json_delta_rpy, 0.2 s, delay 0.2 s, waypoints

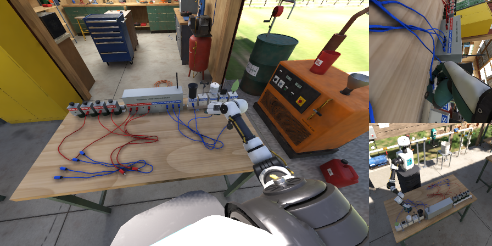R 554 -425 54, 50 -33 -80, 55 84 0, 2, tips 18 35 105, 20 57 108, 6 45 62, -10 43 56, -22 42 51. Base. Head -22 48. Camera 70 -34 635, 61 -25 -75, -37 -93 0

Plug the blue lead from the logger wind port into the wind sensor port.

{"arm": {"position": {"x": -2.6, "y": -0.6, "z": 5.5}, "rotation": {"roll": -5.0, "pitch": -8.3, "yaw": 19.6}, "grip": 0.00, "thumb": {"thumb_x": 2.6, "thumb_y": 15.4, "thumb_z": -7.4}, "index": {"index_x": 2.4, "index_y": -14.8, "index_z": -9.2}, "middle": {"middle_x": 0.0, "middle_y": 0.0, "middle_z": -0.1}, "ring": {"ring_x": -0.1, "ring_y": 0.3, "ring_z": -0.2}, "little": {"little_x": 0.7, "little_y": -0.9, "little_z": 0.8}}, "base": {"forward": -0.1, "left": 0.3, "turn_left": 0.0}}
